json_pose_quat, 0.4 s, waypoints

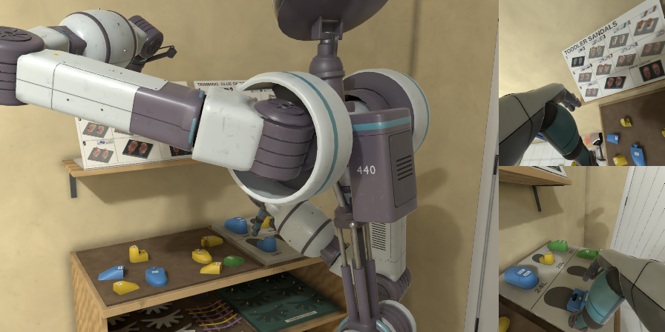R 500 -397 98, 48 -11 -87, -24 -97 -1, 50, tips 21 10 153, 21 106 155, 9 54 90. L 648 67 520, 0 0 -100, -100 0 0, 119, tips 22 14 152, 30 -130 154, 6 -130 154. Camera -485 877 688, 63 -75 -22, -77 -64 0
{"right": {"position": [0.500, -0.397, 0.098], "rotation": [0.025, 0.960, -0.119, 0.253], "gripper": 0.050, "thumb": [0.021, 0.010, 0.153], "index": [0.021, 0.106, 0.155], "middle": [0.009, 0.054, 0.090]}, "left": {"position": [0.648, 0.067, 0.520], "rotation": [0.000, -0.707, 0.707, 0.000], "gripper": 0.119, "thumb": [0.022, 0.014, 0.152], "index": [0.030, -0.130, 0.154], "middle": [0.006, -0.130, 0.154]}}

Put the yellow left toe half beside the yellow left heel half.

{"right": {"position": [0.557, -0.378, 0.104], "rotation": [-0.011, 0.991, 0.087, 0.098], "gripper": 0.057, "thumb": [0.021, 0.005, 0.153], "index": [0.021, 0.111, 0.155], "middle": [0.008, 0.054, 0.093]}}
